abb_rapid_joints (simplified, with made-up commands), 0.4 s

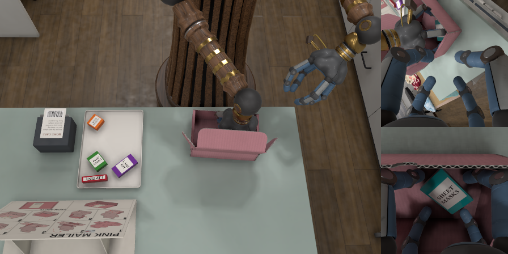R joints -17 16 -18 66 4 -81 -7, 568 36 861, 0 0 -100, 76 65 0, 104, tips 0 -62 179, 58 0 179, 0 62 179, -54 0 179. L joints -24 -22 37 113 55 -79 -26, 480 231 1035, 37 -60 -71, -86 6 -50, 60, tips 0 40 179, 40 0 179, 0 -40 179, -40 0 179. Torso joints 692. Base. Camera 1035 -171 2040, -40 4 -92, 2 100 4
T_ROB_R: MoveAbsJ [-17.1,15.6,-17.7,66.2,4.4,-81.0,-7.1], v10, fine, tool0;
T_ROB_R: g_MoveTo 104.4;
T_ROB_R: Set_thumb [0.0,-61.6,179.2];
T_ROB_R: Set_index [57.8,0.3,178.5];
T_ROB_R: Set_middle [-0.1,62.4,178.8];
T_ROB_R: Set_ring [-53.9,-0.4,178.9];
T_ROB_L: MoveAbsJ [-23.6,-21.7,36.8,112.7,54.8,-78.6,-26.3], v10, fine, tool0;
T_ROB_L: g_MoveTo 59.6;
T_ROB_L: Set_thumb [0.0,39.6,178.8];
T_ROB_L: Set_index [39.8,0.0,179.0];
T_ROB_L: Set_middle [0.3,-39.6,178.6];
T_ROB_L: Set_ring [-40.1,0.2,178.7];
Set_torso [692.0];
Set_base [0.0,0.0,0.0];

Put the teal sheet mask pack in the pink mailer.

T_ROB_R: MoveAbsJ [-17.1,15.5,-17.7,66.5,4.3,-81.2,-7.1], v10, fine, tool0;
T_ROB_R: g_MoveTo 99.9;
T_ROB_R: Set_thumb [0.0,-60.4,179.5];
T_ROB_R: Set_index [61.1,0.3,179.2];
T_ROB_R: Set_middle [-0.1,59.5,179.0];
T_ROB_R: Set_ring [-59.5,-0.4,178.9];
T_ROB_L: g_MoveTo 59.9;
T_ROB_L: Set_thumb [0.0,40.1,179.2];
T_ROB_L: Set_index [40.3,0.1,178.7];
T_ROB_L: Set_middle [-0.4,-39.2,179.1];
T_ROB_L: Set_ring [-40.0,0.0,179.5];
Set_base [-0.1,0.1,0.0];
